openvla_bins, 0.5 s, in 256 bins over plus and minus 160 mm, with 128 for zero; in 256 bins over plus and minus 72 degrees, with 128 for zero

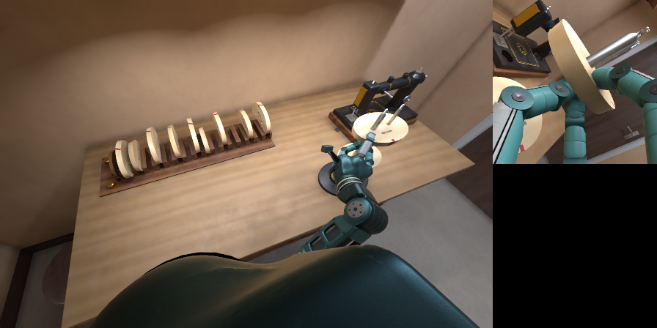R 342 -60 572, 59 -69 42, 69 15 -71, 8, tips 0 -5 152, 22 13 152, -5 3 151. Base. Head -36 54. Camera 695, 0 -59 -81

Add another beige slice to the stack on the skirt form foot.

128 156 166 128 128 128 55 128 128 128 128 128 128 128 128 128 128 128 128 128 128
